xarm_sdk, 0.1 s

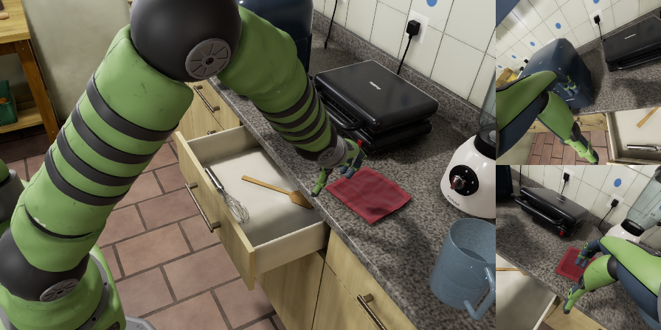R 625 -346 253, 13 15 -98, 98 -15 10, 79, tips 15 -7 144, 23 87 144, 6 87 144. L 699 130 418, 0 0 -100, -100 0 0, 118, tips 15 27 141, 23 -110 144, 6 -110 144. Camera -8 -707 893, 55 54 -64, 70 -71 0
right.set_servo_cartesian([624.9, -346.1, 253.4, 173.9, -9.5, 82.2])
right.set_gripper_position(568)
right.move_thumb(14.9, -7.0, 143.7)
right.move_index(22.9, 86.7, 143.8)
right.move_middle(5.9, 86.9, 143.8)
left.set_servo_cartesian([698.9, 130.4, 417.7, 179.9, 0.1, -90.0])
left.set_gripper_position(850)
left.move_thumb(15.1, 27.5, 140.9)
left.move_index(23.2, -110.2, 143.8)
left.move_middle(6.1, -110.3, 143.7)

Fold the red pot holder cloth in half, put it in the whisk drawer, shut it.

right.set_servo_cartesian([649.4, -360.5, 233.0, 172.5, -2.2, 79.8])
right.set_gripper_position(541)
right.move_thumb(14.9, -5.0, 143.7)
right.move_index(22.9, 84.4, 143.8)
right.move_middle(5.9, 83.9, 143.8)
left.set_servo_cartesian([698.9, 130.5, 417.7, 179.9, 0.0, -90.0])
